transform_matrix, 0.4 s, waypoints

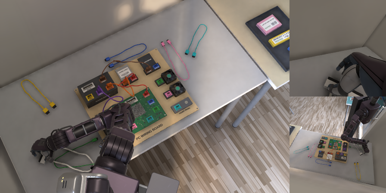R 423 -124 54, 2 34 -94, 100 -7 0, 25, tips 12 13 104, 13 65 105, 6 37 63, -9 34 55, -18 33 50. Base. Camera -74 105 1583, 9 -39 -92, -95 -31 3
matrix: 0.063 0.998 0.022 0.423 0.937 -0.066 0.344 -0.124 0.345 -0.001 -0.939 0.054; gripper: 0.025; thumb: 0.012 0.013 0.104; index: 0.013 0.065 0.105; middle: 0.006 0.037 0.063; ring: -0.009 0.034 0.055; little: -0.018 0.033 0.050
base: 0.000 0.000 0.000

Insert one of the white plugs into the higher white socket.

matrix: 0.008 0.998 0.063 0.423 0.938 -0.029 0.346 -0.124 0.347 0.056 -0.936 0.075; gripper: 0.039; thumb: 0.012 0.004 0.104; index: 0.013 0.075 0.105; little: -0.017 0.033 0.049
